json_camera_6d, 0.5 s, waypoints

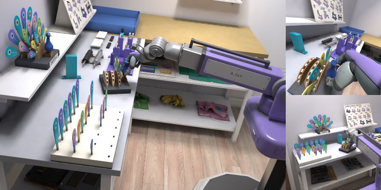R -84 -114 1440, -54 77 33, -25 -52 82, 27, tips 15 23 122, 24 65 123, 6 65 123, -8 29 64, -17 31 57. Base. Camera 698, 11 -85 -51
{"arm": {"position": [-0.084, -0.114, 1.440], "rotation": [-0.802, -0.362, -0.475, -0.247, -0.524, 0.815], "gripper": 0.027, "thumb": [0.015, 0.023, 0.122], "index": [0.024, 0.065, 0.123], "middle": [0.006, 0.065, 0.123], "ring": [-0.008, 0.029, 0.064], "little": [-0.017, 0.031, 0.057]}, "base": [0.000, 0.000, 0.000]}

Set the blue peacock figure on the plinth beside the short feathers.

{"arm": {"position": [-0.084, -0.109, 1.442], "rotation": [-0.804, -0.369, -0.466, -0.239, -0.517, 0.822], "gripper": 0.012, "thumb": [0.017, 0.035, 0.120], "index": [0.023, 0.059, 0.122], "middle": [0.006, 0.061, 0.121], "ring": [-0.008, 0.028, 0.063], "little": [-0.017, 0.031, 0.057]}, "base": [0.000, 0.000, 0.000]}
